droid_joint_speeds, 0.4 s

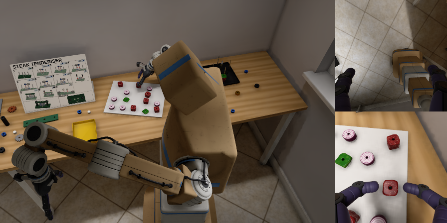R joints -21 42 52 72 -66 -18 121, 272 -658 62, 59 -3 -81, -6 -100 0, 38, tips 0 -28 130, 0 27 131. L joints 130 1 -147 48 -84 64 -152, 482 257 421, 0 0 -100, 0 -100 0, 126, tips 0 75 146, 0 -74 147. Torso joints 591. Base. Camera 124 649 1336, -2 -64 -77, -100 2 1

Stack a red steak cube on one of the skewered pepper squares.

[0.12, -0.06, -0.21, -0.32, 0.26, 0.08, -0.29, 0.70, 0.000, 0.000, 0.000, 0.000, 0.000, 0.000, 0.00, 0.00, 0.00, 0.00, 0.00, 0.00, 0.00, 0.00, 0.000, 0.000, 0.000, 0.000, 0.000, 0.000, 0.000, 0.000, 0.000, 0.000]
